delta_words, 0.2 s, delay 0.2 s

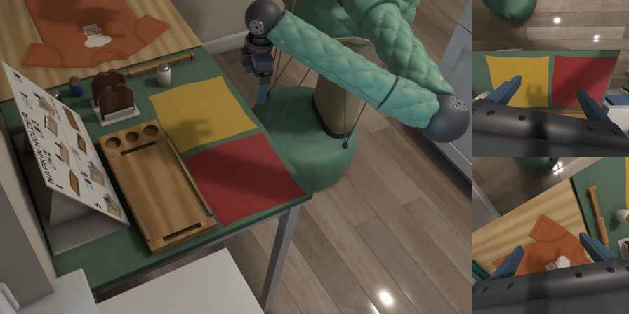R -191 940 1471, 0 100 0, 25 0 -97, 110. L 111 933 1017, 0 100 0, 25 0 -97, 110. Base. Camera 1129, 5 77 63, 100 -6 0

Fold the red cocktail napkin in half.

R right 0 tipaway 0 L right 0 tipaway 0 B485592535
